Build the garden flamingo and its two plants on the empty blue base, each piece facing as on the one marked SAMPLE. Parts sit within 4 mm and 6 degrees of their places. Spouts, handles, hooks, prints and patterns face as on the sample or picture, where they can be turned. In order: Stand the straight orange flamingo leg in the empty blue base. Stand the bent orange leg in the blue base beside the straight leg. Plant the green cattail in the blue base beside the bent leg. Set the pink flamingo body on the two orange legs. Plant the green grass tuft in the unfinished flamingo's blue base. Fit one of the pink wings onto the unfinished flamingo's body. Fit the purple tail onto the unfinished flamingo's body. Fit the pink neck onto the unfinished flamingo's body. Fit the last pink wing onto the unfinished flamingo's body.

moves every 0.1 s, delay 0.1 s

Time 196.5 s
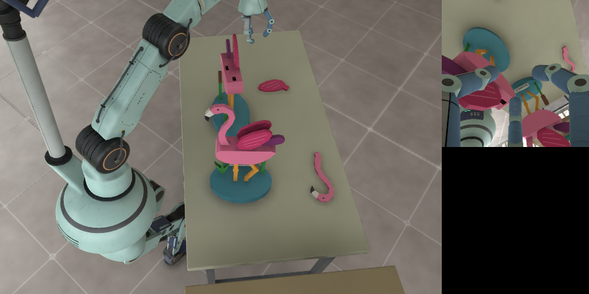C557 R535705499516597483548477415047t500468647i528516646m472516647e464663450

R529540481499509499500
R525542482500510500500
R523545483502512502500
R520546485504512503500
R517545487504512503500
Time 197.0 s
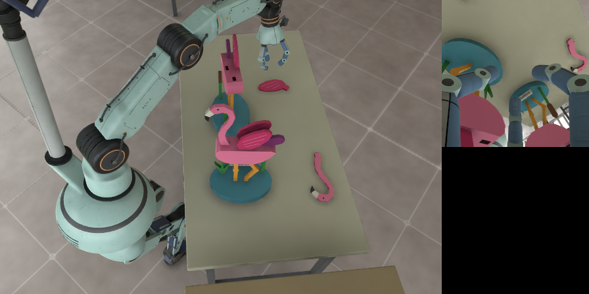C557 R550731488510598482529480406047t500468647i528516646m472516647e475671447

R512536490504510502500
R508524494503507501500
R504512496502504500500
hold
R500500500500500500500
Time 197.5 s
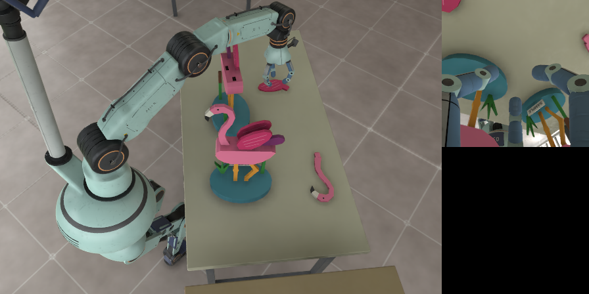C557 R554742485506599485518485403047t500468647i528516646m472516647e479675445

hold
hold
hold
B503502494
B508506484
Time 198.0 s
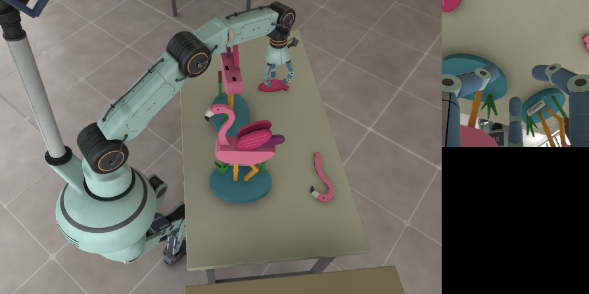C557 R554742484506599485517484403047t500468647i528516646m472516647e479675445

R500500502 B513511473
B517515463
B522518453
B526521445
B530523437
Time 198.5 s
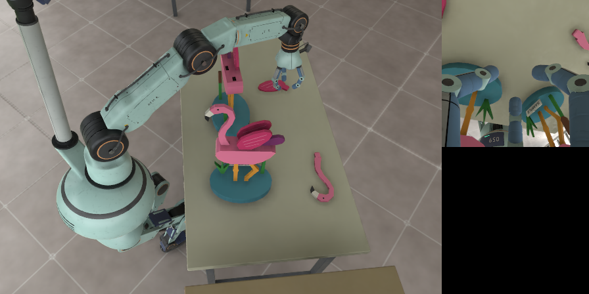C557 R566742477503599485502484401047t500468647i528516646m472516647e486675449

B534526430
B536527426
B537528424
B537528423
B537528423
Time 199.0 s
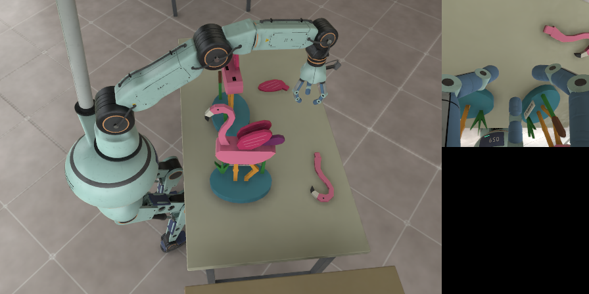C557 R584742457499599484475484405047t500468647i528516646m472516647e499675452

B536527425
B534526427
B531524434
B528522441
B525520447
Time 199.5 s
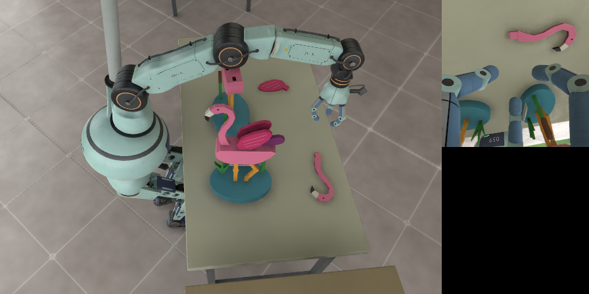C557 R595742435495599485451484415047t500468647i528516646m472516647e512675452

B520516457
B515512467
B510509477
B505505489
hold
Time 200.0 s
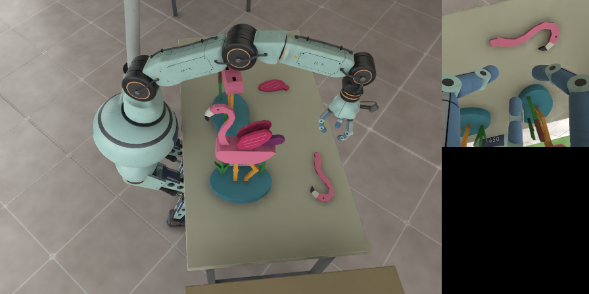C557 R598743425493599486441484421047t500468647i528516646m472516647e517675451

hold
hold
hold
R500501500
R500508497501502500500
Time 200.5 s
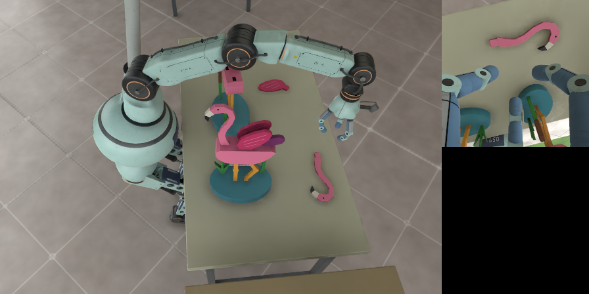C557 R597742425493599486441484421047t500468647i528516646m472516647e517675451

R501518492502505499500
R501531486504509498500
R501540481505512497500
R501544478505513497500
R500544476504513497500
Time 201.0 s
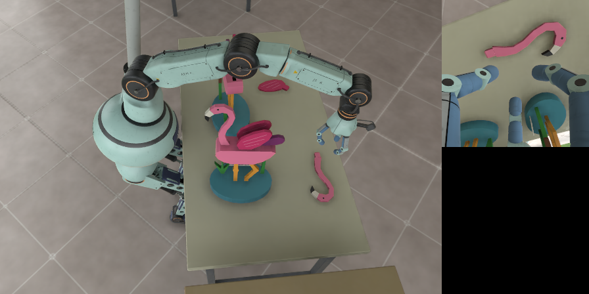C557 R598760417495600494428492431047t500468647i528516646m472516647e519682445

R499545475504513496500
R498545476503512496500
R498542481502509497500
R498539487502506498500
R499530493501503499500
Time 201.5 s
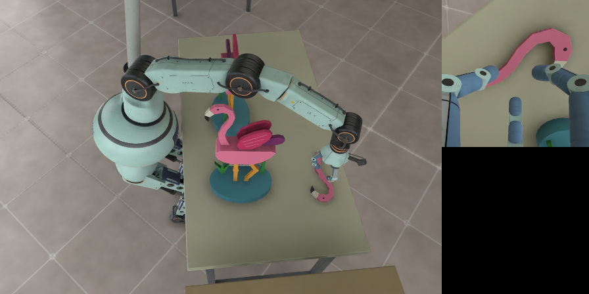C557 R597783406499600500416499446047t500468647i528516646m472516647e521693437

R500520498500501499500
R500509501
R500503501
R500500500
hold
R500501500
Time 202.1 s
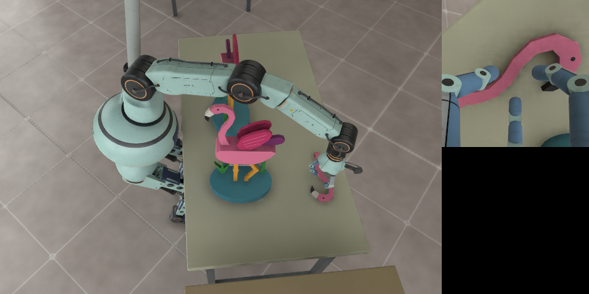C557 R597789405500600500415500447047t500468647i528516646m472516647e521695436

R501507499
R502513498
R502512498
R501509499
hold
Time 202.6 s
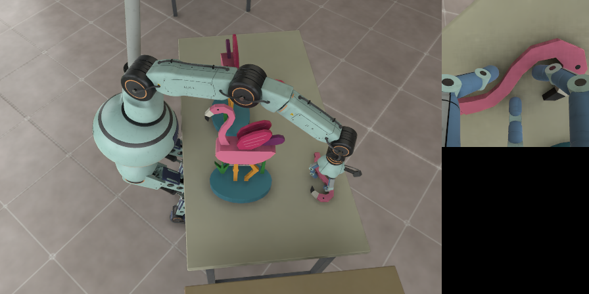C557 R597794405500600500415500447047t500468647i528516646m472516647e522699435

R500501500
hold
hold
R500501500
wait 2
Rt500505500i496498500m505497500
hold
Rt500505500
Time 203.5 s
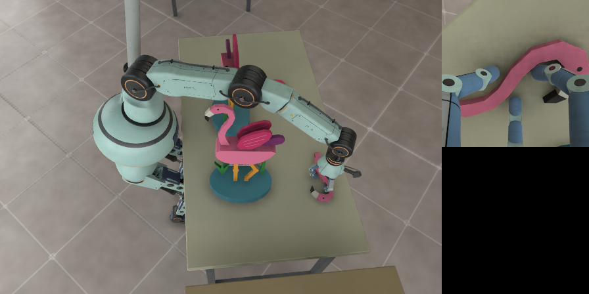C557 R597794405500600500415500447041t500472647i525514646m475514647e522700435

Rt500505500i496498500m505497500
Rt500505500i496498500m505497500
Rt500505500
Rt500505500i496498500m505497500
Rt500505500i496498500m505497500
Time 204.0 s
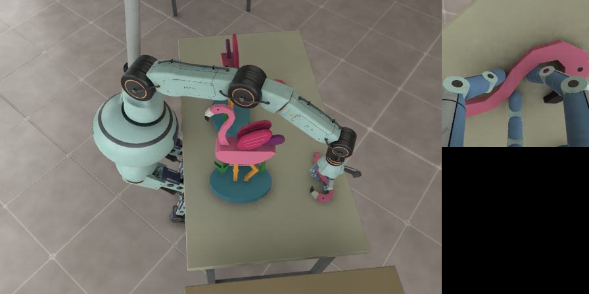C557 R597794405500600500415500447029t500478647i521512646m481511647e522700435

Rt500501500m505497500
Ri496497500m505497499
Ri496497500m506496499
Ri496497500
Ri496497500m505496500
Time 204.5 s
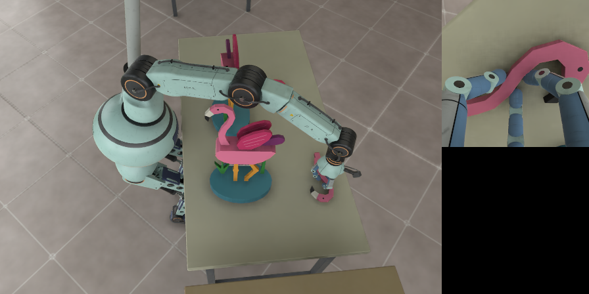C557 R597794405500600500415500447021t500478647i516509647m486509647e522700435

Ri495497500m505496500
Rm505496499
Ri500499499m506495499
Rt500502499m506495499
Rm506495499
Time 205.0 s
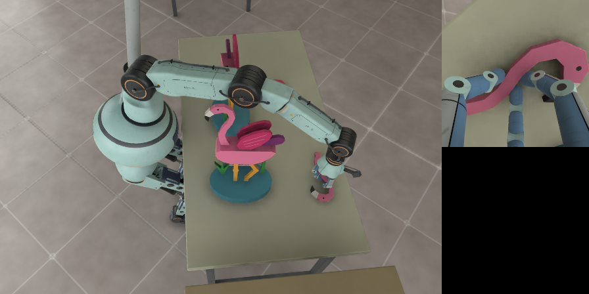C557 R597794405500600500415500447017t500477648i513508647m491507648e522700435

Rt500504499i499499500m503497498
Rt500508497i493496497m507495495
Rt500512495i488493494m512492491
Rt500514494i487492492m514490490
Ri491493495m511489492
R500498500i493493495
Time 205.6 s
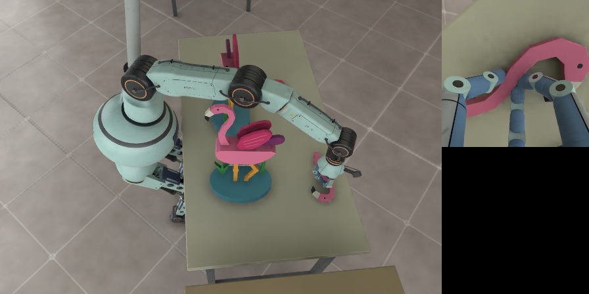C557 R597794405500600500415500447011t500478647i508506644m495506646e522700435

R500494500m509489493
R500489500
R500486500
R500486500
R500488500m508488493
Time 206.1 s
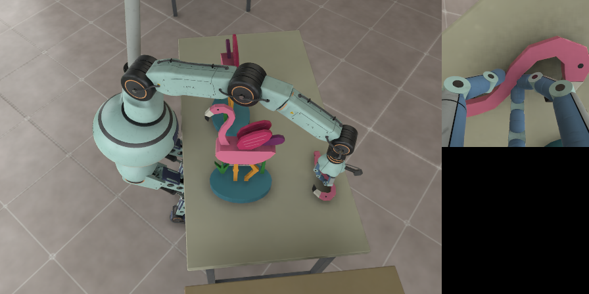C557 R597789405500600500415500447010t500478647i508506645m496506646e522696436

R500492500
hold
hold
hold
R501490500500498499500t500519491i488489491m513484488
